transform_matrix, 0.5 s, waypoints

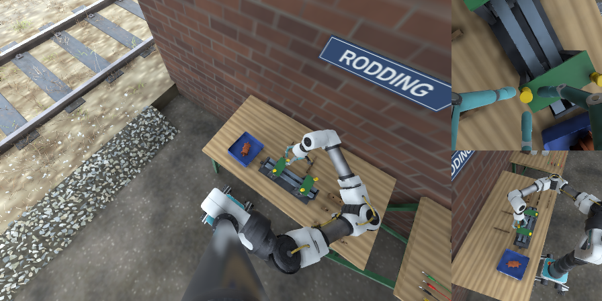R 508 -115 184, -2 1 -100, -50 87 2, 35, tips 0 -24 199, 21 12 200, -21 12 200. Base. Camera 23 27 1119, 28 22 -93, 61 -79 0
matrix: -0.866 -0.500 -0.023 0.508 -0.500 0.866 0.011 -0.115 0.015 0.021 -1.000 0.184; gripper: 0.035; thumb: 0.000 -0.024 0.199; index: 0.021 0.012 0.200; middle: -0.021 0.012 0.200
base: 0.000 0.000 0.000

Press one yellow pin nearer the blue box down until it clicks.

matrix: -0.867 -0.499 0.003 0.509 -0.499 0.867 0.003 -0.116 -0.004 0.001 -1.000 0.189; gripper: 0.031; thumb: 0.000 -0.016 0.200; index: 0.013 0.007 0.200; middle: -0.013 0.007 0.200
